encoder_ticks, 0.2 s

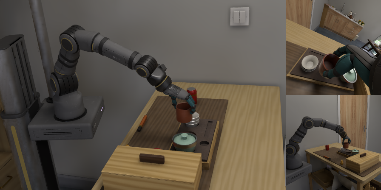R joints 50 28 26 86 7 32 -1, 571 -212 147, 14 27 -95, 88 -47 -1, 53, tips 12 6 105, 18 71 105, 3 72 105. Torso joints 515. Base. Camera 576 -1406 767, -12 90 -42, 99 9 -8
2618,2370,2349,3022,2122,2406,2040,53,12,6,105,18,71,105,3,72,105,515,0,0,2048

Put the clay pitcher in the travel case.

2621,2444,2338,2988,2112,2369,2020,39,14,27,103,17,58,104,3,65,104,515,0,0,2048
